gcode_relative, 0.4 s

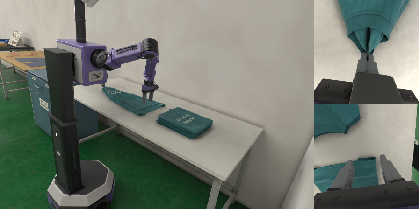R 370 -330 146, 0 -1 -100, -100 0 0, 59. L 487 393 50, 0 0 -100, -100 5 0, 4. Base. Camera -669 -1258 696, 72 58 -38, 65 -75 9

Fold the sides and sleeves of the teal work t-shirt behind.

T1 G91 G1 X-2.3 Y26.7 Z-27.9 A0.1 B-0.1 C-3.8 S59.4
T2 G91 G1 X0.3 Y0.9 Z-5.0 A0.0 B0.0 C-2.4 S3.7
